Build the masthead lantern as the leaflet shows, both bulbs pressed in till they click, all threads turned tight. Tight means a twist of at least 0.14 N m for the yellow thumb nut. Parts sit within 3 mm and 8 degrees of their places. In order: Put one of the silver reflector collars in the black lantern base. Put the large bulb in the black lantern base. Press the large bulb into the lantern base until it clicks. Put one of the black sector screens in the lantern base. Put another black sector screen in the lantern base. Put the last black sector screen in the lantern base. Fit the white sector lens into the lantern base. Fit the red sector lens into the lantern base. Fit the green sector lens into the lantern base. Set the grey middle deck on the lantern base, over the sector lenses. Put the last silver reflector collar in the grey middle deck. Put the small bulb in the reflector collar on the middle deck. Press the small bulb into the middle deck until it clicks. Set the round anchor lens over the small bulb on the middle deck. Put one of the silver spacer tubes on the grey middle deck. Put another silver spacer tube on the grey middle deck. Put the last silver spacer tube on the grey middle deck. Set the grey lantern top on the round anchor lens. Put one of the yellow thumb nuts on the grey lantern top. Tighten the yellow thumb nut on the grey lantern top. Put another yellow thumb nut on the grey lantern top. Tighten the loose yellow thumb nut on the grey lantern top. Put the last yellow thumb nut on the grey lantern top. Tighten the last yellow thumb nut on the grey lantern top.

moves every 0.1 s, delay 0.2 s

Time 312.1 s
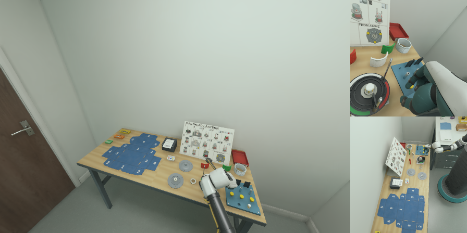C527 R569669357491598518589499545008t515530624i515563625m506543574r490540566l478538559e553641258 E488527

R559506524499463500500
R553505522500468500500
R543502518501475499500
R529501512501483499500
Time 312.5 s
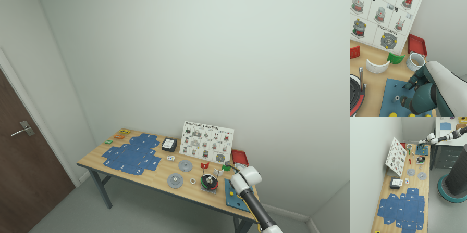C527 R592673367485598509554501584008t515530624i515563625m506543574r490540566l478538559e583627260 E488527

R514499506501491500500
hold
hold
hold
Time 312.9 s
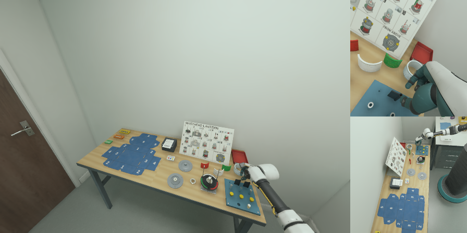C527 R605674372483598505530500595008t515530624i515563625m506543574r490540566l478538559e589620267 E488527

R499499499
hold
R499500500
R499500500
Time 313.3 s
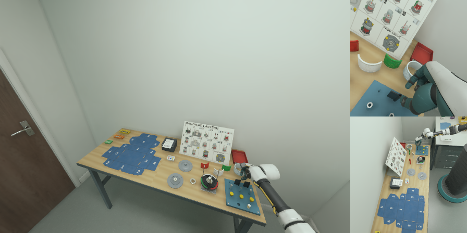C527 R605674372483598506530500596008t515530624i515563625m506543574r490540566l478538559e590620267 E488527

R499500499
hold
hold
hold
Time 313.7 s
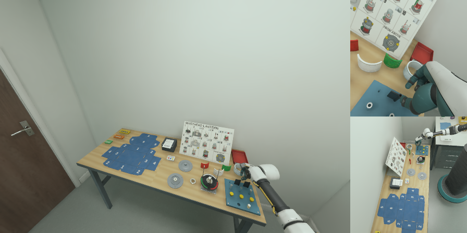C527 R605675372483598506530500596008t515530624i515563625m506543574r490540566l478538559e589620267 E488527

R499509500t500498500i500502500
R499521500
R498527500
R498524500500500499500
R499514499
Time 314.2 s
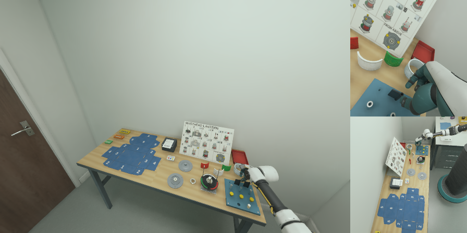C527 R605679372483598505530500596010t515529624i515564625m506543574r490540566l478538559e587621268 E488527

R499504499
hold
hold
hold
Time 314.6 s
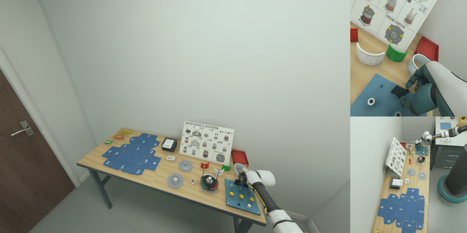C527 R605686372484599505530500596011t515528624i515564625m506543574r490540566l478538559e583623270 E488527

hold
R499497499
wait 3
Rt500505500i500497500
hold
Rt500505500i500496500
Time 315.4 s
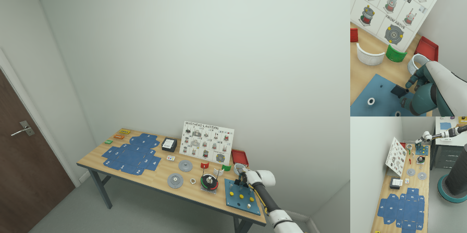C527 R605686372484599505530500596011t515528624i515564625m506543574r490540566l478538559e584623270 E488527

Rt500504500i500496500
Rt500504500i500496500
Rt500504500i500496500
Rt500504500i501496500
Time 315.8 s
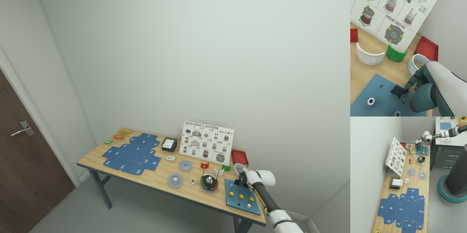C527 R605686372484599505530500596003t515534624i516560625m506543574r490540566l478538559e584623270 E488527

Rt500503499i500497499
Rt501507497i501493497m500500497r500501498l501501499
Rt501509496i501491496r500500497l501501497
R499497499m500500497r500500497
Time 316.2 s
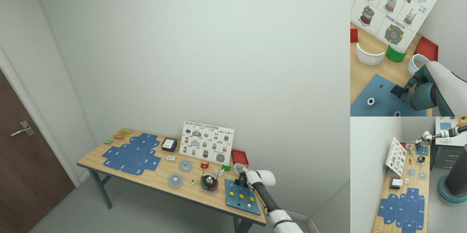C527 R605686372484599505530500596000t515536625i516558626m506543574r490540566l478538559e584623270 E488527

R499489499t500508498i501493498m500500497r500500497l501500497
R498477499t500504499i500497499m500500497r500500497
R497462499500499500500i500498500m500500497r500500497l500501498
R493450499500498500500t501503499m500500497r500501498
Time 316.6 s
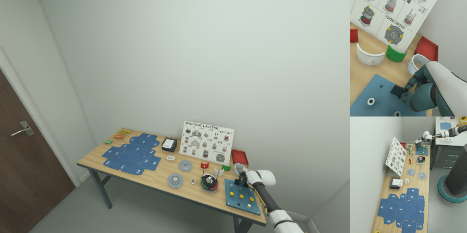C527 R605685372484599505530500596000t515537624i516557625m506544571r490540563l479539556e584623270 E488527

R484444500500495500500t501504499i501496499
R474442501500493500500t501505499i501494498
R462447502500489500500i501493498m500500499r500501499l500500499
R454453503499487500500t501507498i501493498m500501498r500501498l500501499
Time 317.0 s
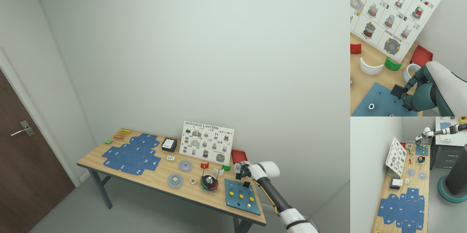C527 R602667372484599505527499596000t515537624i516558625m506544567r490541560l479540554e592618266 E488527

R447461503499485501500t501508497i501493497m500501497l500501498
R446467503499484501500t501510497i501492497r499501498
R449478503500485501500t501509497m500500498
R456487503500487500500t501507498i501493498r500501498l500500499
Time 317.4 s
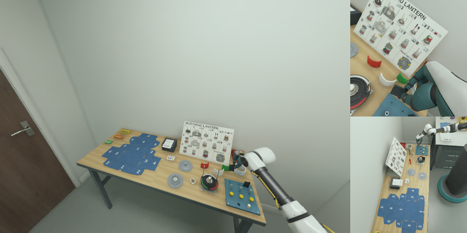C527 R586649374483599502511500599000t515537624i516556625m506545565r490542558l478541553e593616269 E488527

R469501501500491500500t500504499i500496499r500500499
R483510501500495500500t500503499i500497499m500499502r500500501l501500501
R493511499m500499503r500499503l501499502
Rl501499503
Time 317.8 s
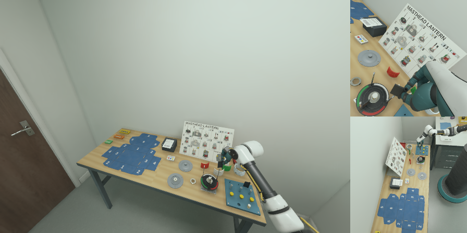C527 R569644375483599499493500600000t515537624i516557625m506545563r490543556l478541551e584621274 E488527

Rm500500502
hold
hold
R499498499501500502500
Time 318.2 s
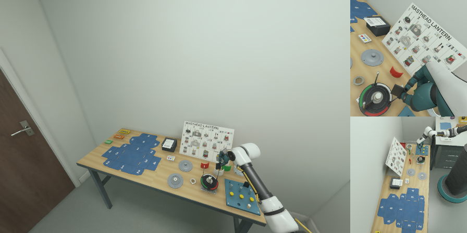C527 R567647375483599498491500600000t515537624i516557625m506544567r490542559l479540554e582622274 E488527

R501498499502501504500
R502499499503501506500
R502499499503501507500
R501500498503501506500
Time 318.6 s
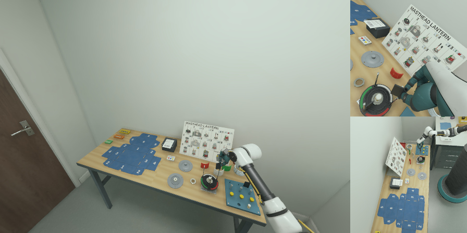C527 R567647375479598500492498600000t515537624i516557625m506544567r490542560l479540554e583622273 E488527

R500502499
R499504499
R499505499
R499505499
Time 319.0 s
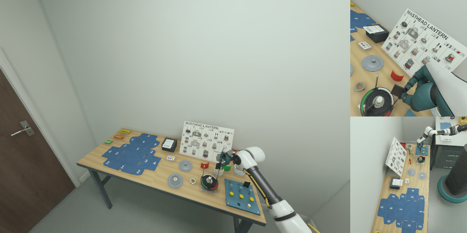C527 R568648375473596503493494600000t515537624i516557625m506544567r490542560l479540554e587620270 E488527

R499504500
R499504499
R499502499
R499501499
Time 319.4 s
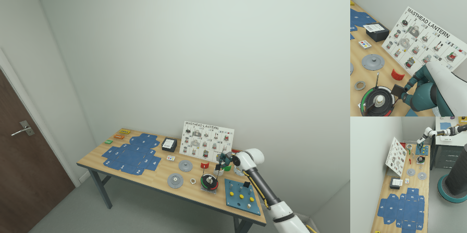C527 R568650375473596503493495600000t515537624i516557625m506544567r490542560l479540554e586621270 E488527

hold
hold
R499509499
R499521499
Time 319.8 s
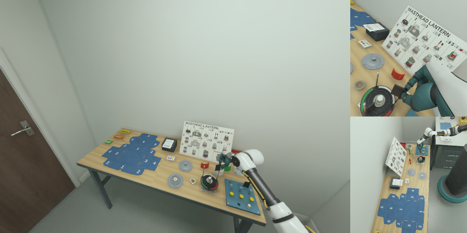C527 R568651375473596503493495600000t515537624i516557625m506544567r490542560l479540554e586621270 E488527

R499531499
R499533499
R499535499
R499535499
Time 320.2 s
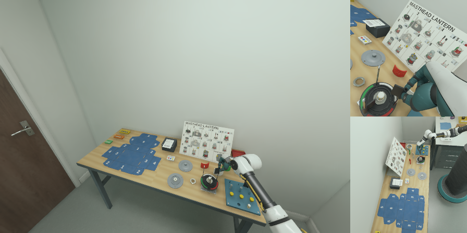C527 R568660375473596503493495600000t515537624i516557625m506544567r490542560l479540554e583624269 E488527

R499531499
R499525499
R499514499
hold
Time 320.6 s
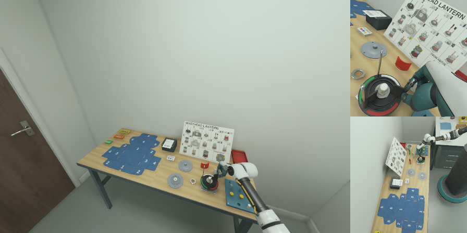C527 R568674374473596503493495600000t515537624i516557625m506544567r490542560l479540554e578628269 E488527

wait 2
Rt500501500i500498500
R500498500t501500500i500499500
Rt500498500i500502500
Rt500496500i500504500
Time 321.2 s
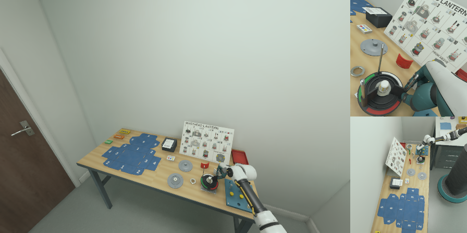C527 R568677374473596503493495600000t515537624i516558626m506544567r490542560l479540554e576628269 E488527

Rt499489500i499511500m500500502r500499502l500500501
Rt500483500i499517500m500499503r500498503l500500502
Rm500499505r500499505l500500503
hold
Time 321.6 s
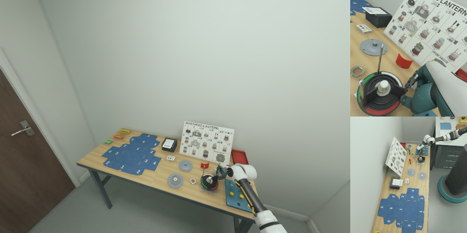C527 R568677375473596503493495600011t515529624i515565626m506544568r490541561l479540555e576628269 E488527

Rt500497500m500500503r500500502l500500502
R499498499m500501502r500500502
hold
Rr500500501l500499501
R499498499
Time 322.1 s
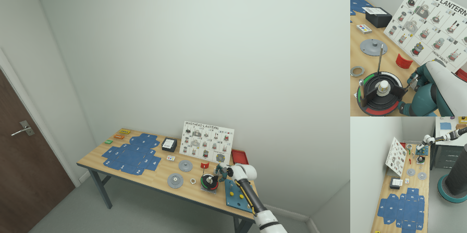C527 R568677375473596503493495600028t515517624i515576625m506544574r490540566l478540558e576628269 E488527

hold
R500493499500502500500l501500501
R502485498500504500500
R508481497500510499500
R515483496499519499500
R522490495499528499500
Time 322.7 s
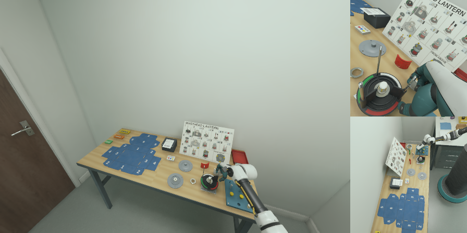C527 R568674374473596504496495600028t515517624i515576625m506544574r490540566l479539560e577628268 E488527

R527495495499534499500
R529499495499537499500
R530501495499538499500
R531502495498539499500
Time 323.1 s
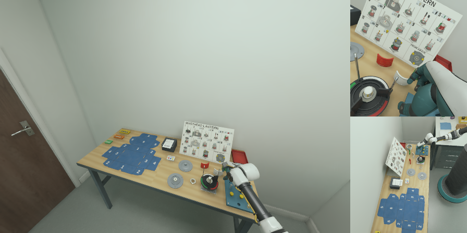C527 R577670373477597511530496595028t515517624i515576625m506544574r490540566l479539560e579629264 E488527

R531502495498539500500
R531502495498539500500
R530502495498538500500
R531501496498539500500
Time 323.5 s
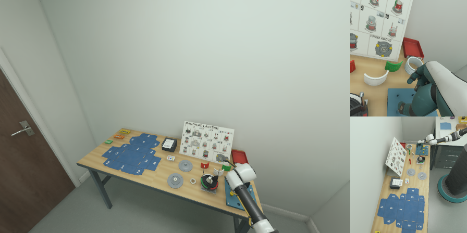C527 R590671372486597519574498567028t515517624i515576625m506544574r490540566l479539560e575631264 E488527

R530501496498539500500
R530501496498539500500
R528501496498537500500
R525501496499532500500
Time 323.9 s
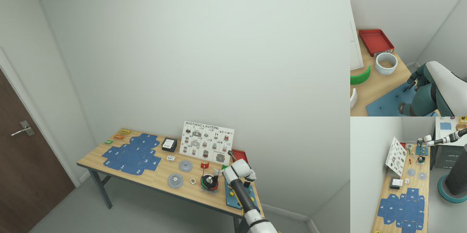C527 R603672370496597522598499521028t515517624i515576625m506544574r490540566l479539560e569630273 E488527

R519500497499525500500
R512499497499516500500
R505498498500508500500
hold
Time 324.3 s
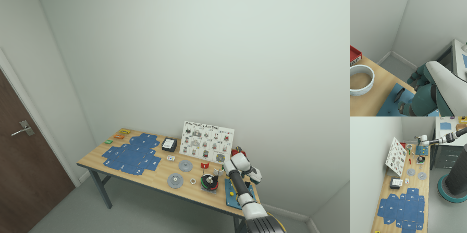C527 R614673369505598520597500477028t515517624i515576625m506544574r490540566l479539560e566624286 E488527

hold
hold
R499509499
R499520498
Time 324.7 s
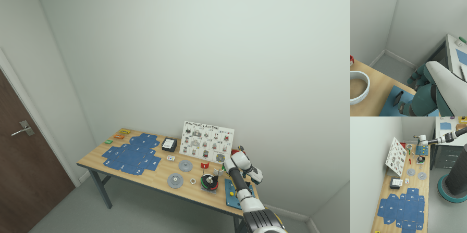C527 R615673368507598520595500470028t515517624i515576625m506544574r490540566l479539560e565622288 E488527

R499526498
R499523499
R498515499
hold
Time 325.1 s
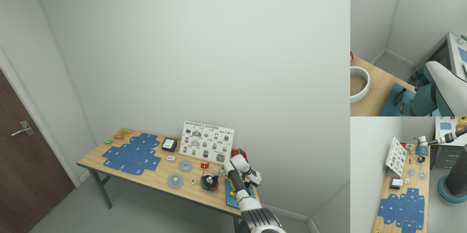C527 R615680368507598520595500470028t515517624i515576625m506544574r490540566l479539560e563622290 E488527

hold
hold
hold
hold
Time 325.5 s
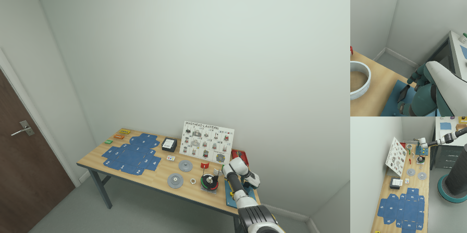C527 R615685368506598520595500470028t515517624i515576625m506544574r490540566l479539560e562621291 E488527

R500497498
hold
R500498498
R500498499
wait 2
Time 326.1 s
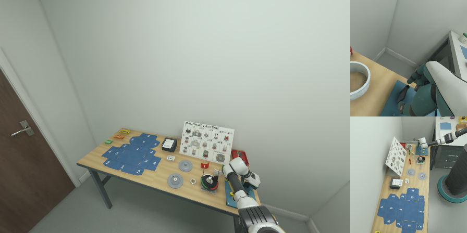C527 R615685368506598520595500470028t515517624i515576625m506544574r490540566l479539560e562621291 E488527

Rt500505500i500495500
hold
Ri500495500
Rt500504500i500494500
Ri500494500
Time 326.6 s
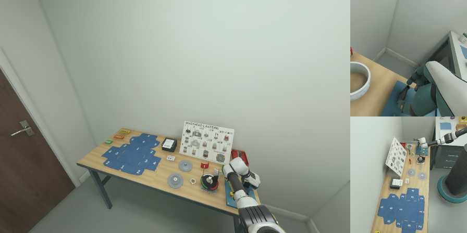C527 R615684368506598520595500470023t515521624i515573626m506544574r490540566l479539560e562621291 E488527

Rt500504500i500494500
Rt500502499i500496499
Rt500508499i501492498m500500498r500500498l500500498
Rt501513497i502488496m500500497r500500497
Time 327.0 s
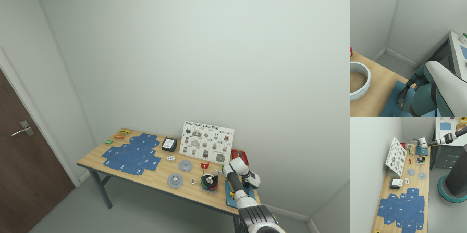C527 R615684368507598520595500470018t515523625i515568626m506544574r490540566l479539560e562621291 E488527

Rm500500497r500500497l500500497
R499492498t501514497i502487497m500500497r500500497
R499482498t501510498i501491498m500500497r500500497l501501498
R498467499500497500500t500506499i500495499m500500497r500500497l501501498
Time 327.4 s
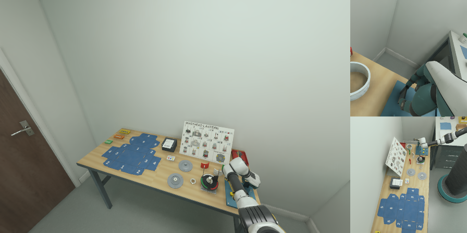C527 R615684368506598520595500470016t515524624i515567625m507544571r490540563l479540557e562621291 E488527

R493453500500491500500t501506499m500500497r500500497l500500498
R484447501500482500500t501507499i501493499m500500497r500501498l500500498
R475449502500472500500t501508498i501492498
R468457504500464500500t501510498i502489498m500501498r500501498l500501498
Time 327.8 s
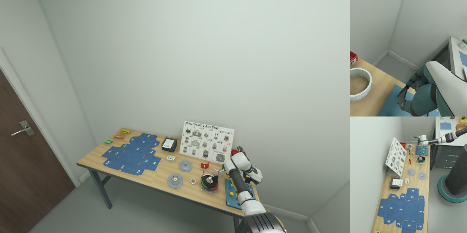C527 R614671369505598520597500478017t515524624i515568625m507544567r490540560l479540554e565623286 E488527

R465465505500459500500t501512497i501488497m500501498
R464473506500457501500t501513497i502487497r499501498l500501498
R464479506500457501500t501514497m500500498
R463483506500457500500t501513497r500501499
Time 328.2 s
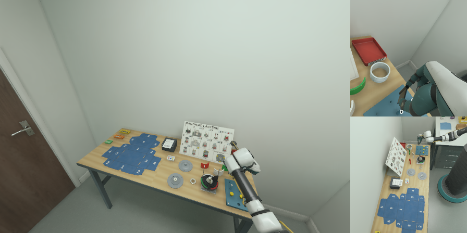C527 R601655371495598520596499527017t515524624i515567625m507545564r490541558l478541552e573627276 E488527

R463486506500457500500r500501499
R463486507500457501500
R463487508500457501500
R463487508501457501500
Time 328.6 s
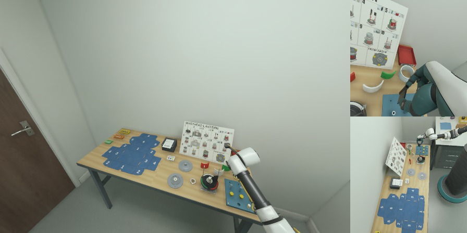C527 R587649373485598513565500576016t515525624i515567626m507545563r490542556l478542551e580626270 E488527

R463487508501457501500
R463487508500458501500
R463486508500458501500
R462487508500458501500
